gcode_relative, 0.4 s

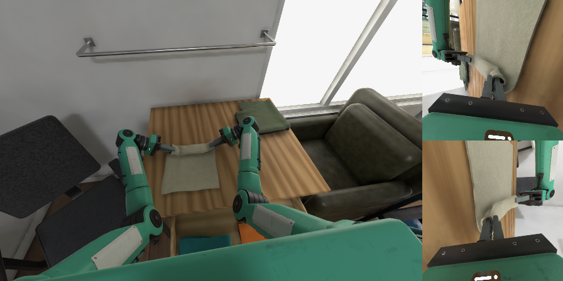R 651 -95 835, -1 86 -51, -9 51 86, 5. L 650 104 838, 0 -86 -51, 9 51 -86, 5. Base. Head -9 49. Camera 133 -11 1475, 65 -10 -75, -15 -99 0

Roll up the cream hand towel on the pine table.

T1 G91 G1 X-2.7 Y-2.7 Z7.0 A2.2 B-3.9 C2.2 S0.0
T2 G91 G1 X-1.0 Y3.0 Z7.4 A-2.0 B-4.3 C-2.7 S2.3
